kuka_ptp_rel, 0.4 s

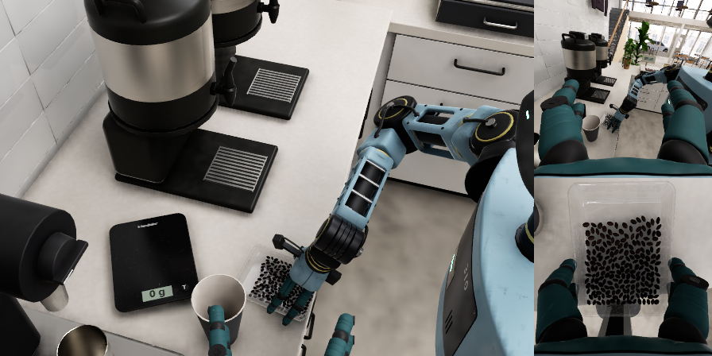R joints 46 44 -83 127 -149 89 0, 372 -118 23, 34 -4 -94, -14 -99 0, 112, tips 19 -68 129, 19 67 130, -19 72 127, -19 -73 127. L joints 23 37 33 129 -52 89 -101, 321 204 481, 15 -99 -7, -98 -16 12, 112, tips 19 66 131, 19 -66 131, -19 -66 131, -19 66 131. Torso joints 819. Camera 266 457 1009, 18 -64 -75, -96 -29 1

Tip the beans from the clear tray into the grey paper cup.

R: PTP_REL {A1 4.60, A2 0.70, A3 5.00, A4 3.57, A5 7.31, A6 4.94, A7 -2.07}
R: GRIP(103.6)
L: PTP_REL {A1 -0.01, A2 -0.01, A3 0.01, A4 0.08, A5 0.00, A6 -0.03, A7 0.04}
